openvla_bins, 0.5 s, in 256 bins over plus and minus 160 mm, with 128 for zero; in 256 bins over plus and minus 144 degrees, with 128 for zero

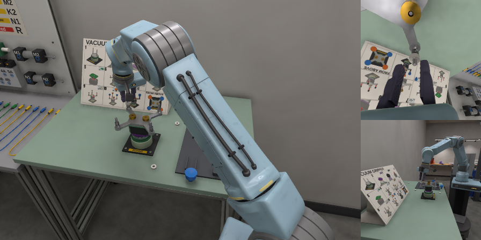R -202 -80 862, -12 67 73, -83 33 -44, 28. Base. Camera 651, 2 -78 -62

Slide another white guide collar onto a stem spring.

194 126 148 124 129 126 98 128 128 128
